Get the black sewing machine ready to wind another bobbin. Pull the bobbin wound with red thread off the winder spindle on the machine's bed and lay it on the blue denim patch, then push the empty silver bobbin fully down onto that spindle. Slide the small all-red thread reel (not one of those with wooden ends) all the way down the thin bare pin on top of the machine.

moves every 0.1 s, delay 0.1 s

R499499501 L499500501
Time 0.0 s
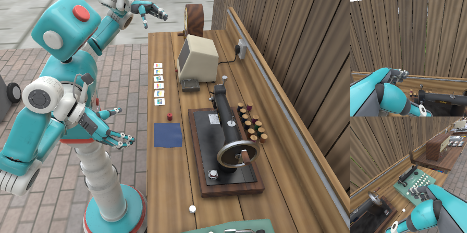C545 R472598339567552553541533415063t510492581i514569582m503570583r492570580l481569568e412616321 L483587442556558441421517441064t510508581i514431582m503430583r492430580l481431568e443603492

Rm500499500
Ri499500500m500487499r500493501l500499501
R498500501t500500499i497500499m500471490r500472496l501484505 L498499501
Ri496500498m501464475r501461481l504464497
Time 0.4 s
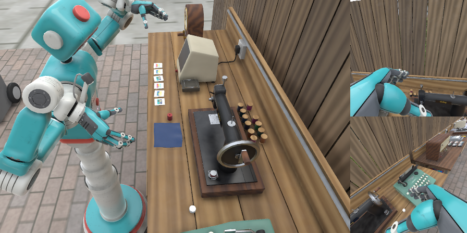C545 R472598339567552553541533415063t510492581i513569582m503562582r492566581l481568568e412616321 L483587442556558441421517441064t510508581i514431582m503430583r492430580l481431568e443604492

Rt500499498i497500498m501473472r502466465l505459479
Rt500499499m501488479r501484468l503474470
Rr501496482l501492476
Rm500499495r500500494l500501488
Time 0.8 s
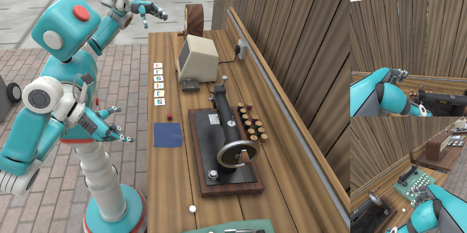C545 R472598339567552553541533415047t510492580i510568581m504529553r493527547l486525547e412616321 L483587442556558441421517441064t510508581i514431582m503430583r492430580l481431568e443603492

Rm500499497l501500497
R499499502l501500499
R502498506503498499500l500500499
R506497513507495497500l500500499
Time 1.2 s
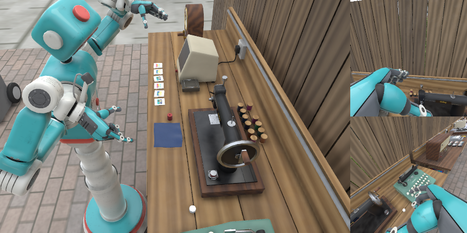C545 R472598340567551553541534415047t510492580i510569580m504528550r493527544l486525541e412616321 L483587442556558441421517441064t510508581i514431582m503430583r492430580l481431568e443603492

R511496521513492496500l500500499e508498500
R514494530519490495500e510497500
R515491538526487495500e514498500
R515488544533485497500e518501500
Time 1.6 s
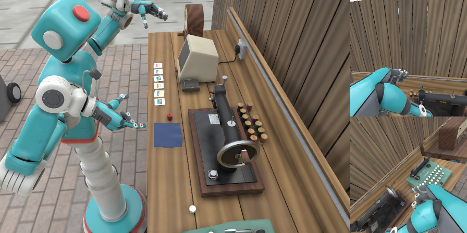C545 R477596350562534571553548431047t510492580i510569580m504528550r493527544l486525540e415616321 L483587442556558441421517441064t510508581i514431582m503430583r492430580l481431568e443603492

R513485547541483500500e521503500
R510481547549482504500e523505501
R508476543557482510500
R507473535563482517500
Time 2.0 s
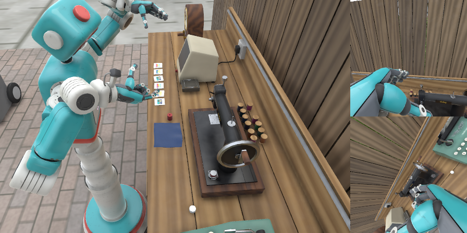C545 R482587370542481589562578487047t510492580i510569580m504528550r493527544l486525540e424617321 L483587442556558441421517441064t510508581i514431582m503430583r492430580l481431568e443603492

R508471523569481524500e525515504 Le501501500
R513472508573481531500e526521506
R522479491576481537500e525525508
R530490476579481542500
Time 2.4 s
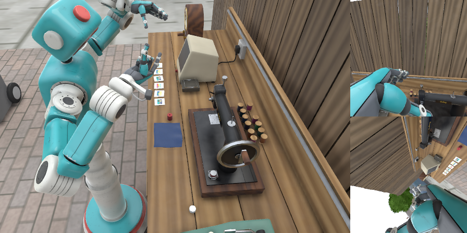C545 R489574375548420537515549586047t510492580i510569580m504528550r493527544l486525540e436625323 L483587442556558441421517441064t510508581i514431582m503430583r492430580l481431568e443603492

R538507464580482545500
R544527457580485547500
R545547455580488547500e507533511
R541567458579492546500e503532512
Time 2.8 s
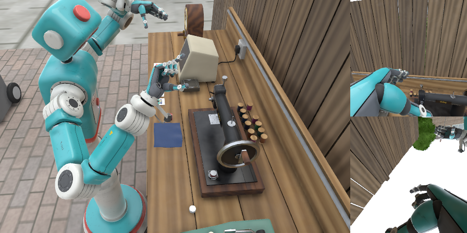C545 R507582359588457481495451587047t510492580i510569580m504528550r493527544l486525540e440634326 L483587442556558441421517441064t510508581i514431582m503430583r492430580l481431568e442603492

R532582464576497544500e499531512
R521592473571502542500e496530513
R508595482565506540500e494528513
R496592490559510538500e492524512
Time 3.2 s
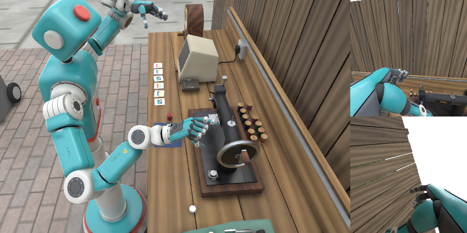C545 R519619345589543484544410499047t510492580i510569580m504528550r493527544l486525540e439648331 L483587442556558441421517441064t510508581i514431582m503430583r492430580l481431568e442603492

R486585497551513536500e491521511
R479574502542513533500e491518510
R476562506534513529500e491515509
R476548507526512524500e493511508
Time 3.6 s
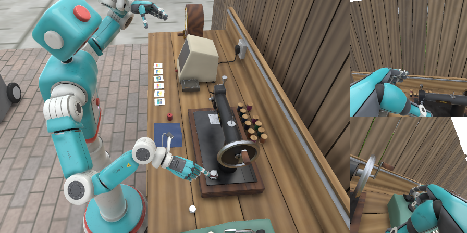C545 R513655345555582517572464440047t510492580i510569580m504528550r493527544l486525540e434657336 L483587442556558441421517441064t510508581i514431582m503430583r492430580l481431568e443603492

R479535506519509518500e494508506
R485523504513506512500e496505504
R491512502506503507500
R496504501502501503500
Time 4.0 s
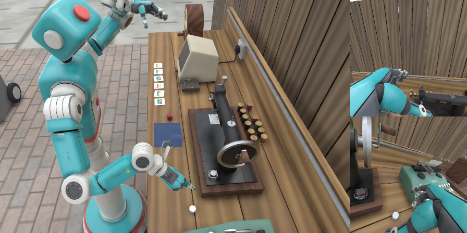C545 R505669348538586534568499427047t510492580i510569580m504528550r493527544l486525540e431661338 L483587442556558441421517441064t510508581i514431582m503430583r492430580l481431568e443603492

hold
hold
hold
hold
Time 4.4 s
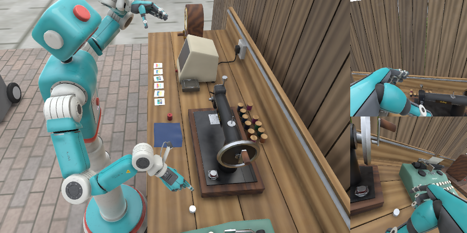C545 R505670348536587534568500427047t510492580i510569580m504528550r493527544l486525540e431661338 L483587442556558441421517441064t510508581i514431582m503430583r492430580l481431568e443603492

R498498501
hold
hold
R503502503t500501499i500499499
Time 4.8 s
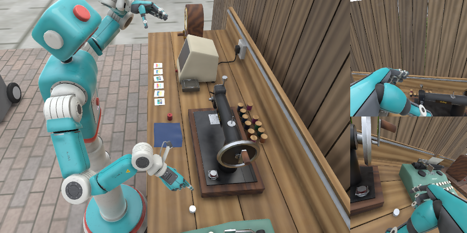C545 R504669348536587534568500427047t510492580i510569580m504528550r493527544l486525540e431661338 L483587442556558441421517441064t510508581i514431582m503430583r492430580l481431568e442603492

R508505507t500507496i500490493
R516510513t500512493i500489493
R523515517t500511493i500489494
R529518521t500510496i501490498
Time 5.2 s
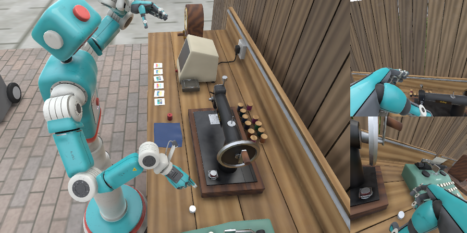C545 R510673352536587534568500427032t510501575i510559574m504528550r493527544l486525540e434662341 L483587442556558441421517441064t510508581i514431582m503430583r492430580l481431568e443603492

R531519523t500509498i500495499
R529519522t500506499i500496500
R525517519i500498500
R517513514
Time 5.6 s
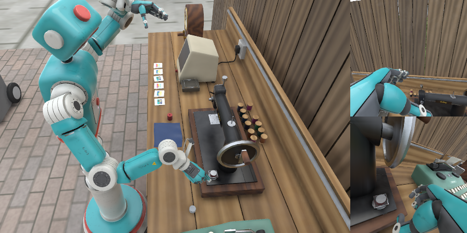C545 R523681361536587534568500427019t510511572i510551573m504528550r493527544l486525540e444664350 L483587442556558441421516441064t510508581i514431582m503430583r492430580l481431568e442603492

R511510509t500498500i500498499
R505506505t501507499i502490497m500500498r500500499l500500499
R501503502t500502500i500496499m500500499
Rt500501500i499503501r501500500
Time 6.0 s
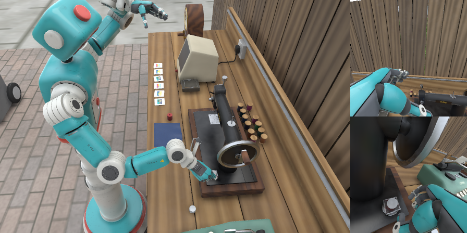C545 R527685364536587534568500427014t510513572i511545571m504528549r493527543l486525539e449664356 L483587442556558441421517441064t510508581i514431582m503430583r492430580l481431568e442603492

R499500500i499506502r500500501
Rt500498500
Rl500500501
hold
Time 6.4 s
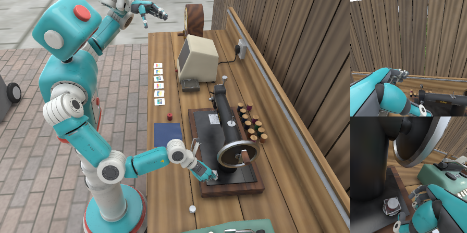C545 R527686365537587534568500427017t510512572i510550573m504528548r493526544l486525539e449664356 L483587442556558441421517441064t510508581i514431582m503430583r492430580l481431568e442603492

hold
R501501502
R504504504
R508507507
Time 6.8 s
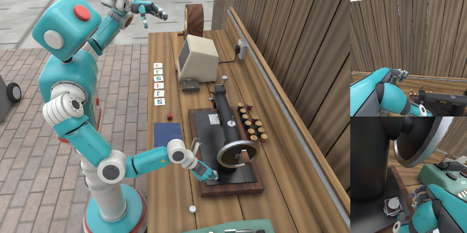C545 R528686365536587534568500427018t510512572i510550573m504528548r493527544l486525540e449664357 L483587442556558441421517441064t510508581i514431582m503430583r492430580l481431568e442603492

R509508508
R507508507
R503508504
R501506501
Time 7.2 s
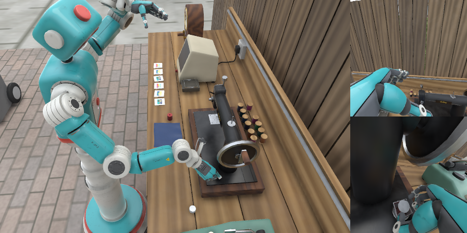C545 R532690368536587534568500427018t510512572i510550573m504528548r493527544l486525540e452663360 L483587443556558441421516441064t510508581i514431582m503430583r492430580l481431568e442603492

R499504500
R498503500
R498502500
hold
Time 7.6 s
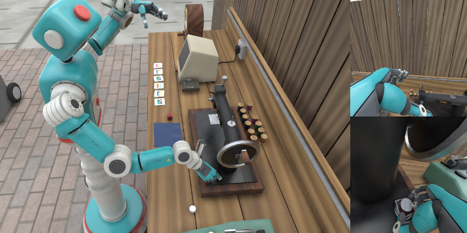C545 R532692368537587534568500427018t510512572i511550573m504528548r493527544l486525540e453663361 L483587442556558441421517441064t510508581i514431582m503430583r492430580l481431568e442603492

hold
Rt501505500i501495500
Rt501507500
Ri500495500
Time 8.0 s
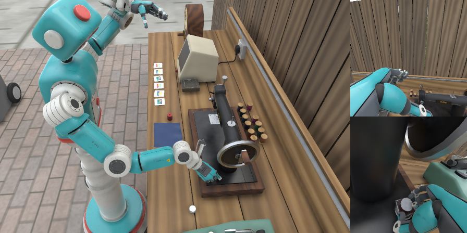C545 R532692368537587534568500427014t511514572i511548573m504528548r493527544l486525540e453663361 L483587443556558441421517441064t510508581i514431582m503430583r492430580l481431568e442603492

Rt500503500i500495500
Rt499501499i500496498r500500499
Rt500509496i502489494m500500499r500500498l501500498
Rt502516492i504483489m501500498
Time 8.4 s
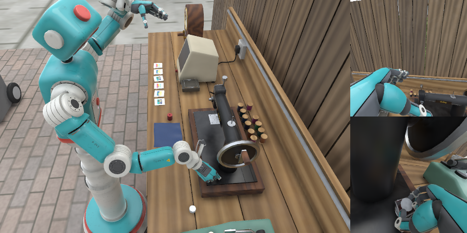C545 R532692368537587534568500427010t511517572i511545573m504528548r493527544l486525540e453663361 L483587442556558441421517441064t510508581i514431582m503430583r492430580l481431568e442603492

Rt503518492i504482489r500500498
Rt503519491i504481488m500500498r500500498l501500498
Rm500500498
Rt503519490m500500498r500500498
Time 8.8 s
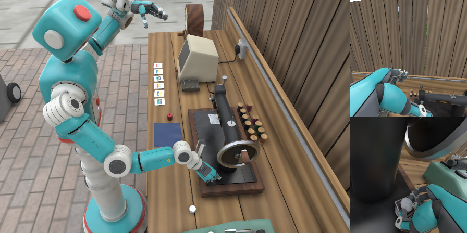C545 R532692368536587534568500427009t510518572i511544573m504528546r493526541l487525537e453663361 L483587442556558441421517441064t510508581i514431582m503430583r492430580l481431568e442603492

R499498500i504480487m500500498l500500498
hold
R499497500m500500498r500500498
R499496500
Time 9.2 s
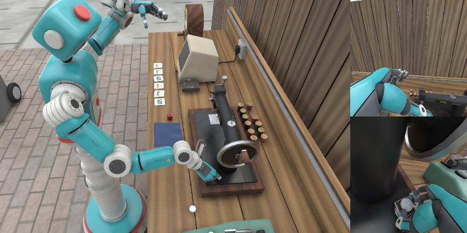C545 R532692368536587534568500427008t510518572i511544573m504528544r494526539l486525535e453663361 L483587442556558441421517441064t510508581i514431582m503430583r492430580l481431568e442603492

R499495500
R498495500
R498495500t504520488m500501499r500501499l500501500
R498495500
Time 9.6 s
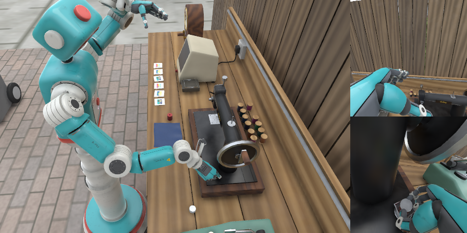C545 R532691368537587534568500427008t510518573i511543573m504528543r494526538l486525535e453663361 L483587442556558441421516441064t510508581i514431582m503430583r492430580l481431568e442603492

R498494500
R498494500
R499494499
R499495499
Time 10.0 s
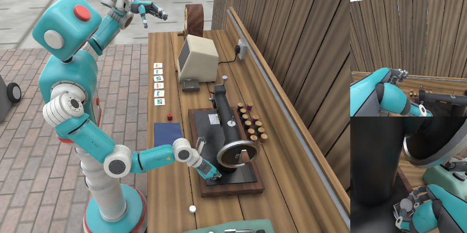C545 R532689368537587534568500427009t510518572i511544573m504529542r494527538l486526535e453662361 L483587443556558441421517441064t510508581i514431582m503430583r492430580l481431568e442603492

hold
R498498500
hold
hold
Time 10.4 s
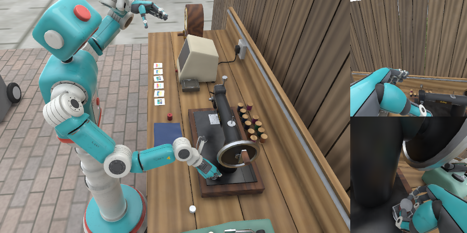C545 R532688368537587534568500427009t510518572i511544573m504529542r494527538l486526535e453662361 L483587442556558441421516441064t510508581i514431582m503430583r492430580l481431568e442603492

hold
R493498500t503516491i503484490r500501499l500501499
R486497500t503513493i502486492
R475495501t503511495i502488494
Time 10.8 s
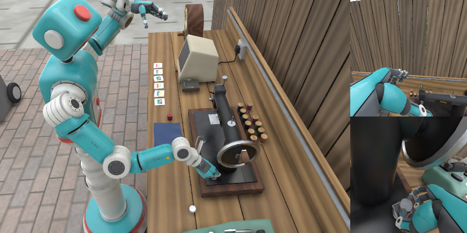C545 R530687368537587534568500427009t511518572i512544573m504529542r494528537l486527534e452663360 L483587443556558441421516441064t510508581i514431582m503430583r492430580l481431568e442603492

R467493504500499500500t503509496i500490494
R464493511500497500500t503508497e477510489
R465495520500495500500t503507497i499491495e479509492
R469497529500492500500i499492496
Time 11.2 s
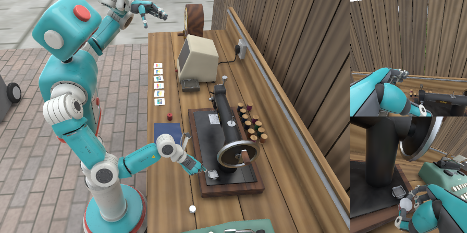C545 R517685371536587535570500429009t512517572i513543573m504529542r494528537l486527534e443667356 L483587442556558441421517441064t510508581i514431582m503430583r492430580l481431568e442603492

R472499536500490500500t501507498i500493497
R474500540500490500500i501494498
R476501542500490500500t500507498
R478504542501490500500
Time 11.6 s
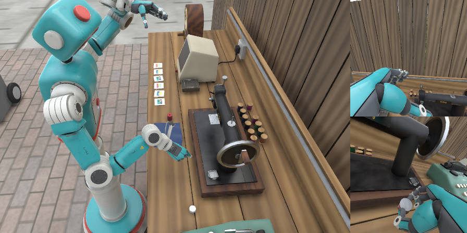C545 R506685387531587539579500439010t513517572i511543573m504529542r494528537l486527534e436671357 L483587442556558441421517441064t510508581i514431582m503430583r492430580l481431568e443603492

R479508542501490500500i501494497
R481512542500490500500
R483514542500491500500
R484516541500492500500t500506498e502502515
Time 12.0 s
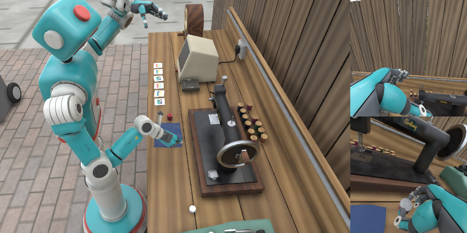C545 R497689405525587543587500451010t513517572i511543573m504529542r494528537l486527534e433675365 L483587443556558441421516441064t510508581i514431582m503430583r492430580l481431568e443603492

R485517540500492500500e506499510
R487517534500493500500e508498508
R489518526500495500500e506499508
R493517515501497500500
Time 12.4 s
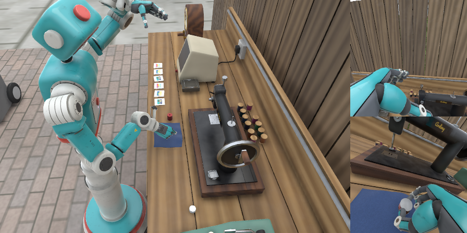C545 R491697422520587545592500461010t512517572i511543573m504529542r494528537l486527534e434675371 L483587443556558441421516441064t510508581i514431582m503430583r492430580l481431568e443603492

R496515508
R497511503
R498508500
R499506498
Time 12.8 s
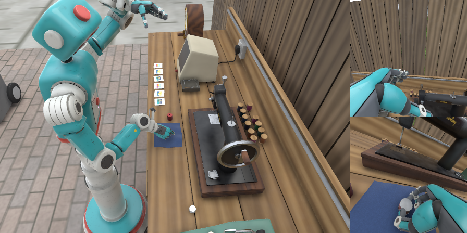C545 R490703425519586546592500462010t512517572i511543573m504529542r494528537l486527534e433675372 L483587443556558441421516441064t510508581i514431582m503430583r492430580l481431568e443603492

R500504498
R500502499
R499501499t499505498i501496498
Rt500502500i500498500
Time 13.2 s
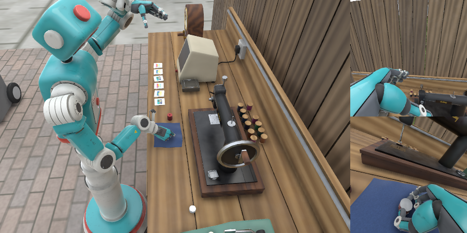C545 R490704424519586546592500462010t512517572i511543573m504529542r494528537l486527534e433675372 L483587443556558441421516441064t510508581i514431582m503430583r492430580l481431568e443603492

R499500499t500499500i500501500
Rt500496500i499503500
Rt500495500i500505500
Rt499493500i499508499m500499503r500500502l500500502
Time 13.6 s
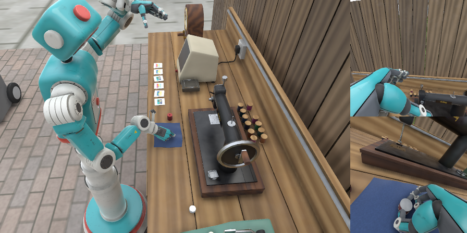C545 R490704424519586546592500462014t512514572i511547573m504529542r494528537l486527534e433675372 L483587443556558441421516441064t510508581i514431582m503430583r492430580l481431568e443603492

Rt499496500i500505499m500500504r500499502l500499502
Rm500500505r500499505l500499504
Rt499500500m500500504r500500503l500499502
Rm500500503r500500502l500500502
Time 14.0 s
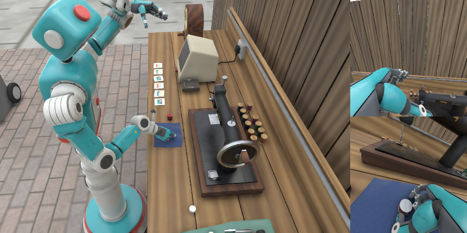C545 R490704424519586546592500462021t511510572i511552572m504529546r494527540l486526537e433675372 L483587443556558441421516441064t510508581i514431582m503430583r492430580l481431568e443603492

Rm500500502r500499502l500500502
Rr500499502
hold
hold
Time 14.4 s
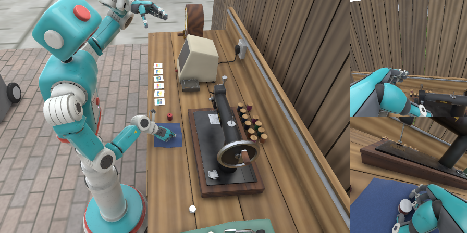C545 R490704424519586546592500462021t510510572i511552572m504529549r494526543l486526539e433675372 L483587443556558441421516441064t510508581i514431582m503430583r492430580l481431568e443603492

hold
hold
R499500498
hold
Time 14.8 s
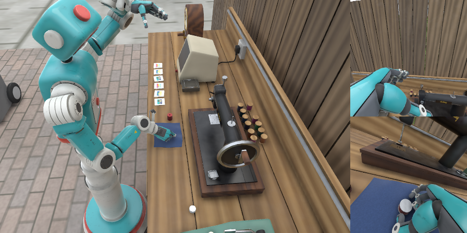C545 R490704424519586546592500462021t510510572i511552572m504529549r494526543l486526539e433675372 L483587443556558441421516441064t510508581i514431582m503430583r492430580l481431568e443603492

hold
hold
R500496499
R500492498
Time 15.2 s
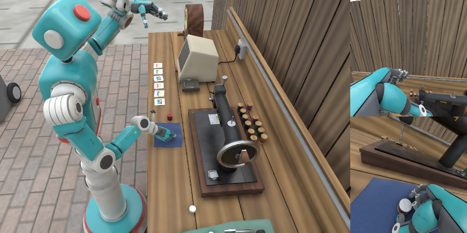C545 R490704424519586546592500462021t510510572i511552572m504529549r494526543l486526539e433675372 L483587443556558441421516441064t510508581i514431582m503430583r492430580l481431568e443603492

R500488495
R500485489500501500500
R502485478500503500500
R504486467500506500500
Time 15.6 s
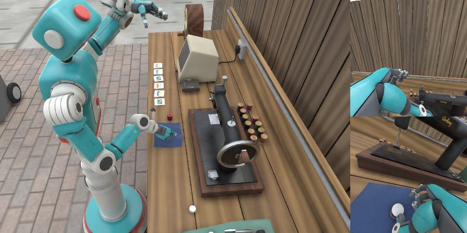C545 R491699421520586546592500461021t510510572i511552572m504529549r494526543l486526539e433675370 L483587443556558441421516441064t510508581i514431582m503430583r492430580l481431568e443603492

R506488457500507500500e500495472
R506489451500508500500e499492468
R507490449500508500500e497490468
R507491449500509500500e496488470
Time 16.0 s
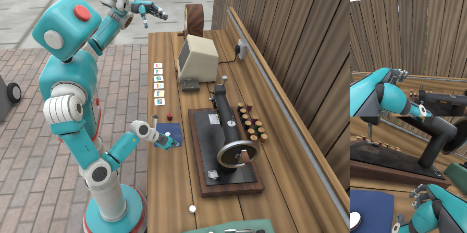C545 R494694400525587544587500450021t510510572i511552572m504529549r494526543l486526539e432672356 L483587443556558441421516441064t510508581i514431582m503430583r492430580l481431568e443603492

R507493449500509500500
R508495449500508500500
R509499449500508500500
R509503449499508500500
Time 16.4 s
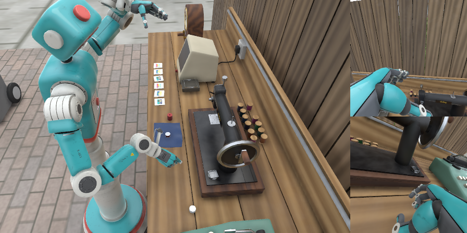C545 R498692381529587541581501441021t510510572i511552572m504529549r494526543l486526539e430668346 L483587442556558441421517441064t510508581i514431582m503430583r492430580l481431568e442603492

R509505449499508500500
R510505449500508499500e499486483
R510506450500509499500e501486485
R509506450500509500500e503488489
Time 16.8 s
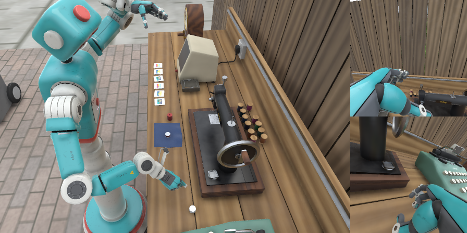C545 R503695357535586536572500431021t510510572i511552572m504529549r494526543l486526539e428660336 L483587442556558441421517441064t510508581i514431582m503430583r492430580l481431568e443604492

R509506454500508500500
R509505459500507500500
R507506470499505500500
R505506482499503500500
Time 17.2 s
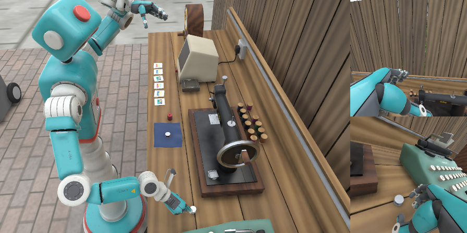C545 R507697340538586533565500424021t510510572i511552572m504529549r494526543l486526539e429657334 L483587442556558441421517441064t510508581i514431582m503430583r492430580l481431568e443603492

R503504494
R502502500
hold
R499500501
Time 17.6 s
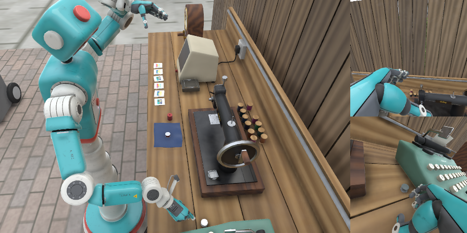C545 R509699338538587532564500423021t510510572i511552572m504529549r494526543l486526539e431658335 L483587442556558441421517441064t510508581i514431582m503430583r492430580l481431568e443603492

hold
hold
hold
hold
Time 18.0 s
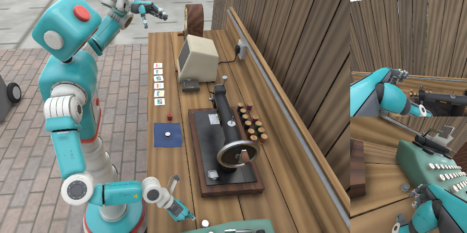C545 R509699338538587532564500423021t510510572i511552572m504529549r494526543l486526539e431658335 L483587442556558441421517441064t510508581i514431582m503430583r492430580l481431568e443603492

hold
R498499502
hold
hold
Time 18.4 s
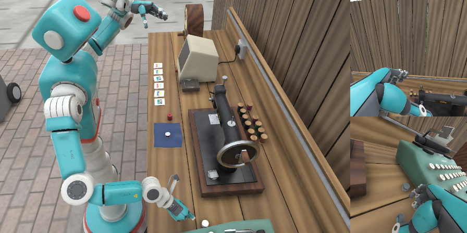C545 R509699338538587532564500423021t510510572i511552572m504529549r494526543l486526539e431658335 L483587442556558441421517441064t510508581i514431582m503430583r492430580l481431568e443603492

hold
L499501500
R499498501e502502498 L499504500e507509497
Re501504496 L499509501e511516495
